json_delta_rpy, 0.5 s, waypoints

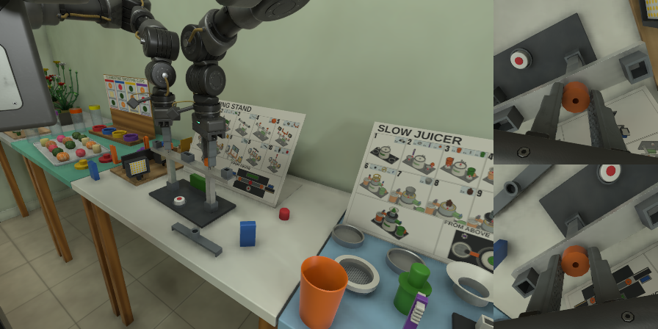R 448 -37 176, 0 0 -100, 16 99 0, 27. L 414 150 175, 0 0 -100, 48 88 0, 27. Base. Camera 109 -587 448, 60 69 -41, 76 -64 2

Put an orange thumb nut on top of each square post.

{"right": {"position": {"x": -0.4, "y": -0.2, "z": -11.9}, "rotation": {"roll": 0.6, "pitch": 0.4, "yaw": -0.6}, "grip": 0.21}, "left": {"position": {"x": -0.1, "y": -0.1, "z": -10.8}, "rotation": {"roll": 0.0, "pitch": -0.1, "yaw": 0.0}, "grip": 0.21}}
